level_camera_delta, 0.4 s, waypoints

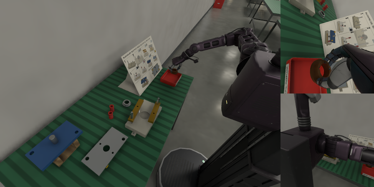R 288 573 870, -4 98 20, -96 1 -28, 38, tips 12 13 104, 20 64 105, 5 63 105, -9 36 47, -19 35 43. Base. Camera 1493, 4 69 72, 100 -5 0

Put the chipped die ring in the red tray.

R500525524501560501486t501524494i499489498m501488496r500500500l500500500 B500500500
